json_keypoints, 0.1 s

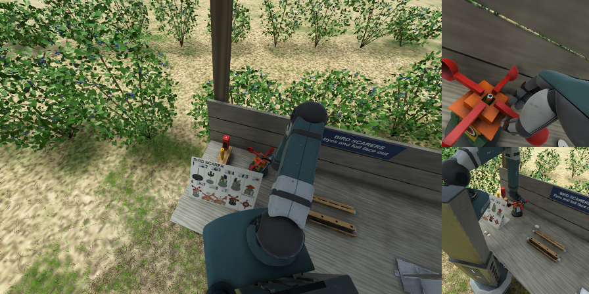R 498 -243 165, 21 15 -97, 63 -78 1, 29, tips 15 25 124, 21 69 126, 4 69 125. Base. Camera 13 160 1051, 59 -11 -80, -17 -98 0
{"arm": {"points": [472.5, -261.5, 281.1, 482.5, -224.1, 165.0, 513.2, -261.9, 165.6], "thumb": [15.0, 25.1, 124.3], "index": [20.6, 68.7, 125.8], "middle": [4.4, 68.8, 125.4]}, "base": [0.0, 0.0, 0.000]}

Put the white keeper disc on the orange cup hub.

{"arm": {"points": [481.5, -257.3, 284.2, 478.9, -228.0, 165.3, 514.0, -261.6, 166.2], "thumb": [15.2, 25.2, 124.3], "index": [20.6, 68.6, 125.9], "middle": [4.4, 68.9, 125.3]}}
